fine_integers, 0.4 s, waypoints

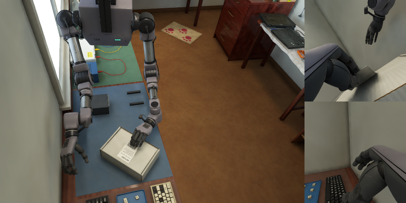R 784 -95 992, 58 47 -67, 81 -44 39, 69, tips 15 5 125, 24 89 126, 5 89 126, -15 89 121, -37 90 109. L 603 146 876, 67 -47 -57, -47 33 -82, 0, tips 15 -42 123, 21 -53 125, 5 -53 125, -11 -49 121, -29 -50 109. Base. Camera 1270 128 1989, -66 10 -75, 7 100 7
78427,-9475,99160,-23014,-16338,-12541,6943,1528,469,12494,2432,8902,12585,500,8923,12565,-1457,8926,12148,-3702,8966,10885,60331,14556,87622,-11360,21830,-11348,0,1494,-4171,12341,2096,-5310,12472,500,-5292,12501,-1090,-4860,12099,-2872,-5018,10903,0,0,0

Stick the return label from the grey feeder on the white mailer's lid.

78370,-9503,99136,-23012,-16336,-12542,6949,1535,501,12493,2478,8850,12587,500,8906,12564,-1421,8880,12159,-3706,9002,10848,60476,14231,88130,-11794,22836,-10309,0,1493,-4062,12353,2096,-5420,12481,500,-5387,12503,-1047,-4903,12166,-2864,-5060,10878,11,-39,3
